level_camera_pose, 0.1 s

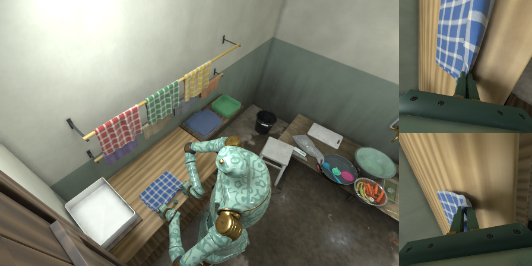R -69 1448 698, -53 71 47, 53 71 -47, 8. L -210 1448 537, -51 71 48, 54 70 -47, 3. Base. Camera 2275, 3 76 65, 100 -4 0
R483862425447571547553571453008 L447862384449571548554570453003 B500500500

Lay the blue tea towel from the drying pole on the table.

R483862424447571547553571453006 L448862384449571548554570453005
